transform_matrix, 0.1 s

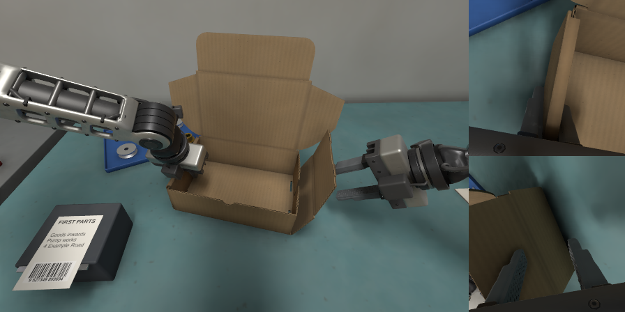R 432 -115 89, 20 72 -67, -20 -64 -75, 50. L 459 200 21, 41 -2 -91, -4 -100 0, 9. Base. Head 12 42. Camera 121 18 408, 73 16 -67, 21 -98 0
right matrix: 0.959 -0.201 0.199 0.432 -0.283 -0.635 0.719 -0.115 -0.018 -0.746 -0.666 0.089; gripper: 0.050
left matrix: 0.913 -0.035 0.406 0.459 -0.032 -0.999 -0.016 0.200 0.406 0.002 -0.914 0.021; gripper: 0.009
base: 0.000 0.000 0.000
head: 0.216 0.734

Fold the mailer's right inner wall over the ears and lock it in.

right matrix: 0.959 -0.202 0.200 0.434 -0.283 -0.632 0.721 -0.073 -0.019 -0.748 -0.663 0.096; gripper: 0.051
left matrix: 0.903 -0.046 0.426 0.460 -0.042 -0.999 -0.018 0.200 0.427 -0.002 -0.904 0.019; gripper: 0.000
